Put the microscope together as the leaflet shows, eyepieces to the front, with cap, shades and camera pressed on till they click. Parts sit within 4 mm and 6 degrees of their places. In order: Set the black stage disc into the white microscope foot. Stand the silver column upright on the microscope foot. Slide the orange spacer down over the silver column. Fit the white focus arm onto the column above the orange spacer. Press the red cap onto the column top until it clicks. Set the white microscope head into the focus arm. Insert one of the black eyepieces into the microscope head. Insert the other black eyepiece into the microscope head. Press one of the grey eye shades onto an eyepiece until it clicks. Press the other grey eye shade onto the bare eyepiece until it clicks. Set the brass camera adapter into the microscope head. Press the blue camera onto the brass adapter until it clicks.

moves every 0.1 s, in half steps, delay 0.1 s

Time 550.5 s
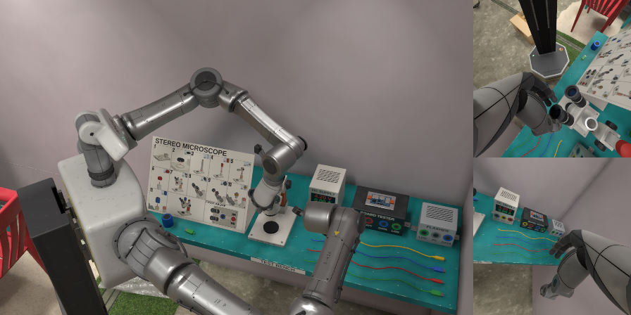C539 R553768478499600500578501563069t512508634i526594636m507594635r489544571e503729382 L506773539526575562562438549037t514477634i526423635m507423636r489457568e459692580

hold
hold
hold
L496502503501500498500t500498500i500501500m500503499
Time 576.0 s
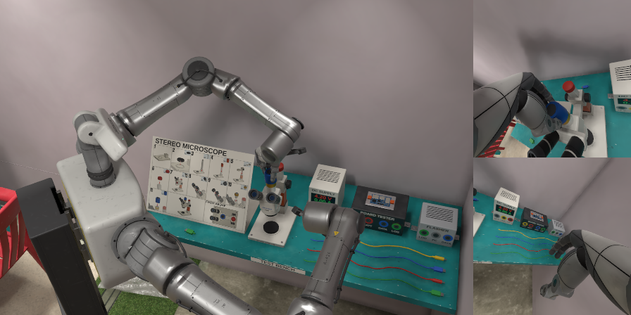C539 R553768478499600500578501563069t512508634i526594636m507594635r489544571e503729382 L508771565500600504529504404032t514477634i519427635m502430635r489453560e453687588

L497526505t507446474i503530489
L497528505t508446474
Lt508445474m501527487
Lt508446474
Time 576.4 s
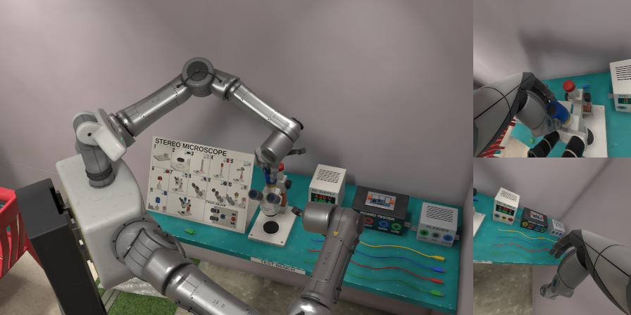C539 R553768478499600500578501563069t512508634i526594636m507594635r489544571e503729383 L508771565500600504529504405032t514477634i525428635m506430635r489453560e453687589

Lt508445474
Lt508445474
Lt508445474
L500524504t505457485i497522493m499521491
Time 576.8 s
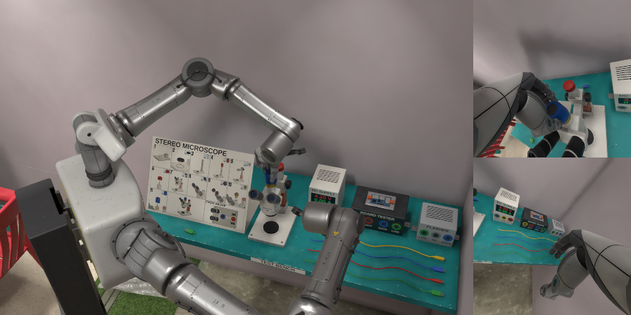C539 R553768478499600500578501563069t512508634i526594636m507594635r489544571e503729383 L508771565500600504529504405032t514478634i525428635m507430635r489453560e453687589

L498514504500500500500t501484497i499508498m500508497
L496504503t500501500i500499500m500500501
L496502500m500499500
Li500499500m500499500
Lt500499500i500499500
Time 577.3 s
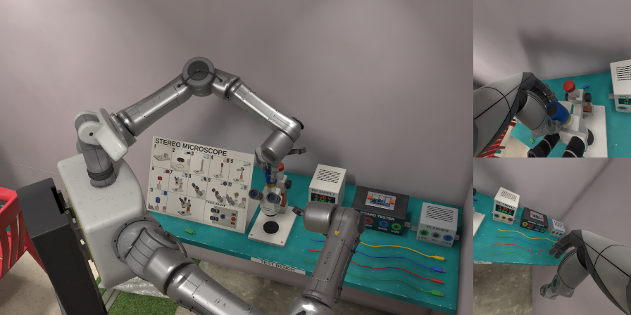C539 R553768479499600500578501563069t512508634i526594636m507594635r489544571e503729383 L508771566500600504530504405037t513481634i526427635m506428636r489453560e453687589

Lt500502500i500497500m500498500
Lt500503500i500493500m500493500r500501503
L496496503t499504499i500490499m500488499r500501506
L496480503t499504500i500490500m500488500r500501506
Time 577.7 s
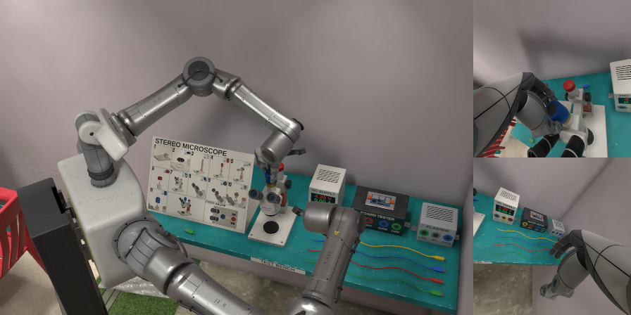C539 R553768478499600500578501563069t512508634i526594636m507594635r489544571e503729382 L508771565500600504529504405041t513482634i526423636m506425636r489453561e453687588

L493464501t499505500i500490500m500489500r500501506
L478460507t499507500i500490500m500491500r500502505
L461462518t499509500i500489500m500490500r500502504
L441474535t498510500i500489500m500490500
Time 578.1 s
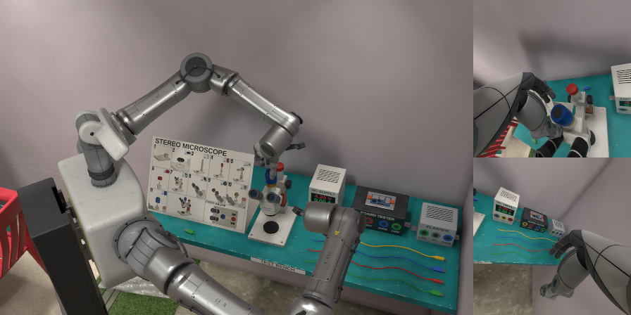C539 R553768478499600500578501563069t512508634i526594636m507594635r489544571e503729382 L507765566500600504529504405061t512488634i526410635m506411635r489455569e451683590

L423486548497500501500t498511500i500489500m500489500
L415490555i500493500e452482549
L413490556i500497500
L412488553497498501500
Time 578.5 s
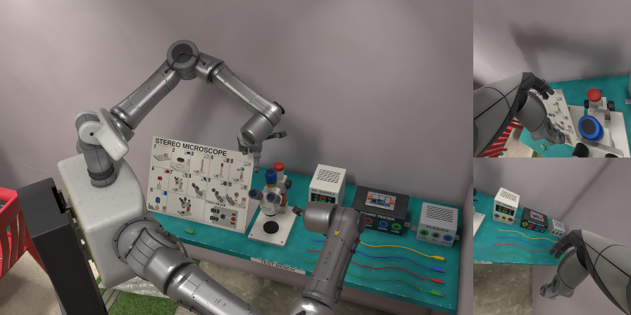C539 R553768479499600500578501563069t512508634i526594636m507594635r489544571e503729382 L492761575501600503529503404087t510500634i526397635m506398635r489457571e439677601

L413490552496498503500
L419492548
L431494543
L447494533499500502500
